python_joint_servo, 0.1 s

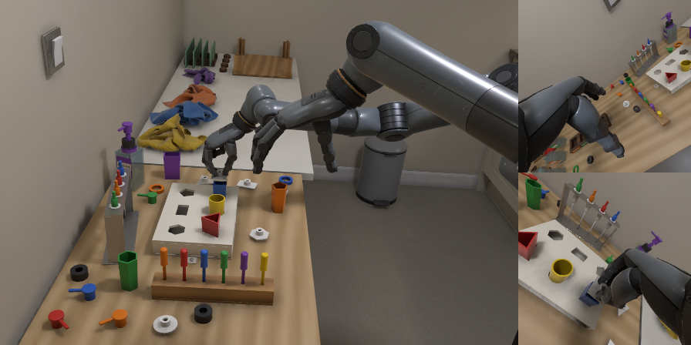R joints 43 39 -20 63 38 -63 14, 743 -380 122, -1 0 -100, 100 -5 -1, 10, tips 16 32 124, 25 59 125, 6 59 125, -14 43 56. L joints 92 61 -64 83 -99 74 -146, 639 100 394, 1 0 -100, -98 17 -1, 96, tips 17 13 122, 29 -106 123, 6 -107 125, -18 -107 121. Torso joints 652. Base. Camera 793 831 764, -11 -88 -47, -99 10 6
right.servo_j([0.756, 0.676, -0.346, 1.102, 0.670, -1.097, 0.247])
right.gripper.move(0.010)
right.move_thumb(0.016, 0.032, 0.124)
right.move_index(0.025, 0.059, 0.125)
right.move_middle(0.006, 0.059, 0.125)
right.move_ring(-0.014, 0.043, 0.056)
left.servo_j([1.607, 1.073, -1.123, 1.447, -1.723, 1.291, -2.554])
left.gripper.move(0.096)
left.move_thumb(0.017, 0.013, 0.122)
left.move_index(0.029, -0.106, 0.123)
left.move_middle(0.006, -0.107, 0.125)
left.move_ring(-0.018, -0.107, 0.121)
torso.move(0.652)
base.move(0.000, 0.000, 0.000)

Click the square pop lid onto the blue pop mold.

right.servo_j([0.809, 0.664, -0.384, 1.043, 0.666, -1.141, 0.228])
right.gripper.move(0.000)
right.move_thumb(0.019, 0.054, 0.116)
right.move_index(0.024, 0.048, 0.121)
right.move_middle(0.006, 0.047, 0.120)
right.move_ring(-0.013, 0.043, 0.056)
left.servo_j([1.605, 1.073, -1.123, 1.445, -1.722, 1.289, -2.556])
